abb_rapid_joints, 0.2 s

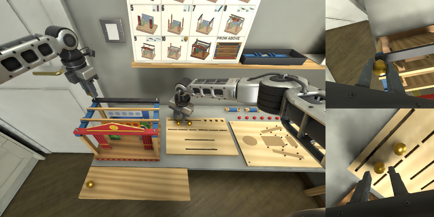R joints 73 23 -101 66 -98 68 -93, 518 -145 74, 0 0 -100, -66 -75 0, 36. L joints 84 35 -82 69 84 -93 -1, 556 236 257, 0 0 -100, -56 -83 0, 26. Torso joints 484. Base. Head -7 47. Camera 119 -10 597, 68 -8 -73, -12 -99 0
T_ROB_R: MoveAbsJ [73.4,23.4,-101.2,66.4,-97.6,67.7,-92.9], vmax, fine, tool0;
T_ROB_R: g_MoveTo 36.0;
T_ROB_L: MoveAbsJ [84.1,35.0,-81.9,68.7,83.8,-92.8,-0.8], vmax, fine, tool0;
T_ROB_L: g_MoveTo 25.9;
Set_torso [484.1];
Set_base [0.0,0.0,0.0];
Set_head [-6.9,47.1];

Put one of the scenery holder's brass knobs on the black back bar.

T_ROB_R: MoveAbsJ [72.0,22.3,-101.3,63.8,-97.9,66.4,-94.1], vmax, fine, tool0;
T_ROB_L: MoveAbsJ [84.2,35.0,-81.9,68.6,83.8,-92.8,-0.8], vmax, fine, tool0;
T_ROB_L: g_MoveTo 19.8;
Set_base [-0.1,0.0,0.0];
